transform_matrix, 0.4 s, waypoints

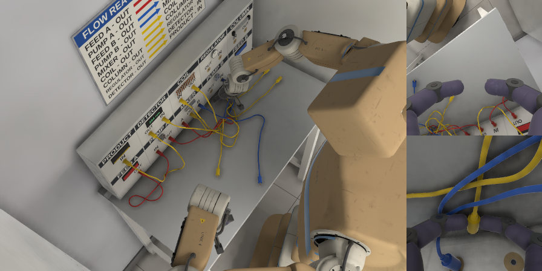R 512 -411 1, 35 -30 -89, 65 76 0, 11, tips 0 -15 130, 0 13 131. L 334 180 231, 9 -11 -99, 77 64 0, 22, tips 0 20 130, 0 -19 131. Base. Camera 134 492 1390, 25 -44 -86, -93 -35 -9
right matrix: -0.680 0.647 0.345 0.512 0.575 0.763 -0.297 -0.411 -0.455 -0.003 -0.891 0.001; gripper: 0.011; thumb: 0.000 -0.015 0.130; index: 0.000 0.013 0.131
left matrix: -0.635 0.766 0.093 0.334 0.759 0.642 -0.107 0.180 -0.142 0.003 -0.990 0.231; gripper: 0.022; thumb: 0.000 0.020 0.130; index: 0.000 -0.019 0.131
base: 0.000 0.000 0.000

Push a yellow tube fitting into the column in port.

right matrix: -0.686 0.635 0.354 0.513 0.567 0.772 -0.286 -0.409 -0.455 0.005 -0.890 -0.001; gripper: 0.000; thumb: 0.000 0.007 0.115; index: 0.000 -0.018 0.106
left matrix: -0.635 0.767 0.093 0.334 0.759 0.642 -0.107 0.180 -0.142 0.003 -0.990 0.231; gripper: 0.021
